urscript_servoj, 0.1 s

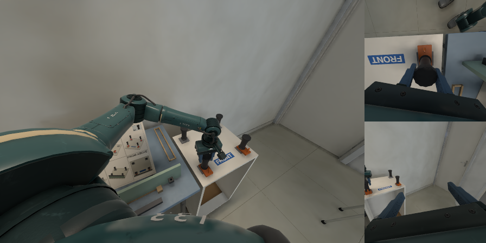R joints -32 8 81 138 110 -73 114, 245 -426 1066, 96 24 -12, 26 -89 38, 110. L joints 75 34 -98 93 -103 74 -74, 461 141 805, 0 0 -100, -70 72 0, 46. Torso joints 393. Base. Head 33 39. Camera 101 47 1332, 65 42 -63, 54 -84 0
servoj([-0.5565, 0.1378, 1.4178, 2.4029, 1.9203, -1.2700, 1.9818]) # right
rq_move(0) # right
servoj([1.3163, 0.5954, -1.7145, 1.6269, -1.8022, 1.2985, -1.2924]) # left
rq_move(149) # left
set_torso([0.393])
set_base([0.000, 0.000, 0.0000])
set_head([0.5761, 0.6819])

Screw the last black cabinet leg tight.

servoj([1.3171, 0.5954, -1.7156, 1.6273, -1.8018, 1.2977, -1.3055]) # left
rq_move(170) # left
